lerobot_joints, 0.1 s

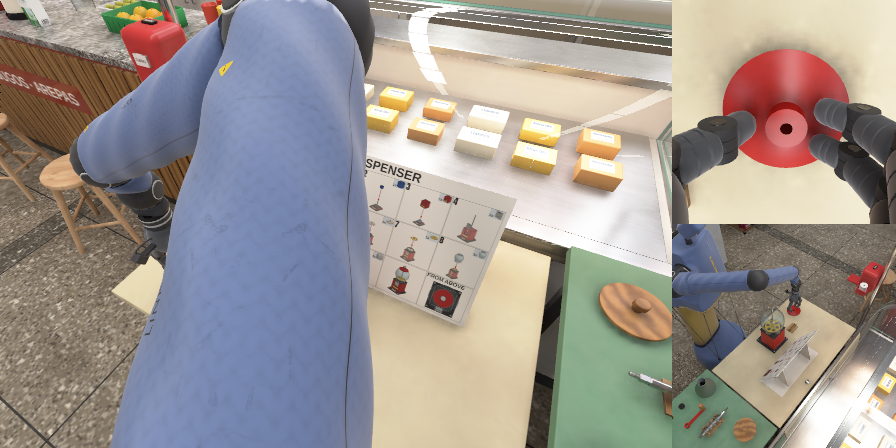R joints 110 -6 -121 92 -56 18 113, 693 222 44, 0 0 -100, 25 97 0, 42, tips 0 -33 176, 15 32 178, -15 31 178. Torso joints 578. Base. Camera 328 -245 709, 65 18 -74, 24 -97 -2
{"j1.pos": 110.0, "j2.pos": -5.8, "j3.pos": -121.3, "j4.pos": 92.4, "j5.pos": -56.1, "j6.pos": 18.2, "j7.pos": 112.9, "grip.pos": 28, "thumb_x.pos": 0.0, "thumb_y.pos": -33.1, "thumb_z.pos": 176.4, "index_x.pos": 15.2, "index_y.pos": 32.2, "index_z.pos": 177.9, "middle_x.pos": -15.2, "middle_y.pos": 31.4, "middle_z.pos": 177.8, "t1.pos": 577.9, "forward.pos": 0.0, "left.pos": 0.0, "turn_left.pos": 0.0}

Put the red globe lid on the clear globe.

{"j1.pos": 110.0, "j2.pos": -5.8, "j3.pos": -121.3, "j4.pos": 92.4, "j5.pos": -56.0, "j6.pos": 18.2, "j7.pos": 113.0, "grip.pos": 22, "thumb_x.pos": 0.0, "thumb_y.pos": -28.1, "thumb_z.pos": 176.4, "index_x.pos": 15.2, "index_y.pos": 27.2, "index_z.pos": 177.9, "middle_x.pos": -15.2, "middle_y.pos": 27.4, "middle_z.pos": 177.8, "t1.pos": 577.9, "forward.pos": -0.1, "left.pos": 0.0, "turn_left.pos": 0.0}
